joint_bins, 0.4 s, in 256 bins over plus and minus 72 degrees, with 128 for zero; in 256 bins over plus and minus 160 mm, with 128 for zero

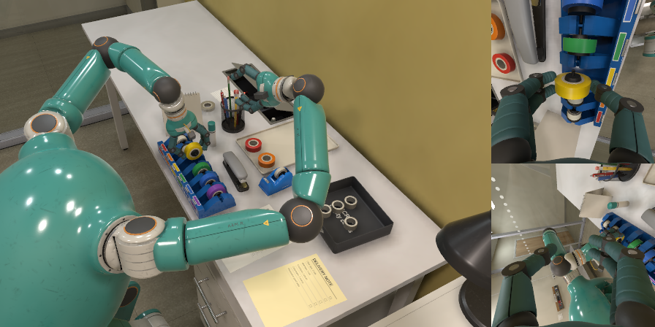R joints 116 65 -44 86 -41 69 -42, 542 -21 313, -11 91 -39, 3 -39 -92, 48, tips 0 -33 145, 12 32 147, -12 32 147. L joints 129 64 -72 128 -87 89 -100, 446 85 87, 23 -4 -97, -95 22 -23, 48, tips 0 32 145, 12 -33 147, -12 -33 147. Torso joints 273. Base. Camera -111 -808 985, 48 56 -68, 76 -65 0

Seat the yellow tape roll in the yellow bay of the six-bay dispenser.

128 128 128 128 128 128 128 96 128 128 128 128 128 128 128 128 128 127 129 125 130 125 124 129 67 128 128 128 128 128 128 128 128 128 127 128 128 128
